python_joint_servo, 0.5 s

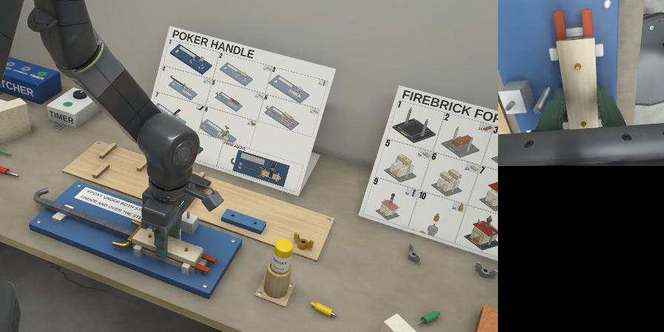R joints 57 43 103 1 34 68, 234 -386 49, 0 1 -100, -82 58 0, 37. Torso joints 472. Base. Camera -494 -298 772, 77 -24 -59, -23 -97 10
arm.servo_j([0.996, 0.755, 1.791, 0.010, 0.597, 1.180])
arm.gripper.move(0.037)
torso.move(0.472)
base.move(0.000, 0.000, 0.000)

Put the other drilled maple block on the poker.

arm.servo_j([0.991, 0.759, 1.796, -0.003, 0.587, 1.195])
arm.gripper.move(0.052)
